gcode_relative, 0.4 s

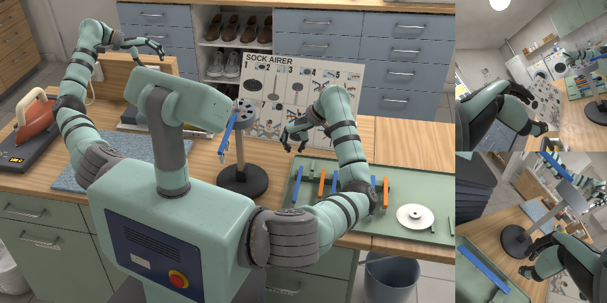R 508 -63 1035, -2 1 -100, -25 97 2, 19, tips 13 24 105, 20 55 105, 5 56 105. L 516 427 1215, 4 -54 -84, -64 64 -43, 48, tips 13 -9 104, 18 -70 105, 3 -70 105. Base. Camera -454 -434 1879, 65 41 -64, 48 -87 -7

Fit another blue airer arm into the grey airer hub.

T1 G91 G1 X17.2 Y-8.5 Z-57.9 A-0.5 B-0.7 C-0.3 S19.4
T2 G91 G1 X0.0 Y0.0 Z0.0 A0.0 B0.0 C0.0 S47.9
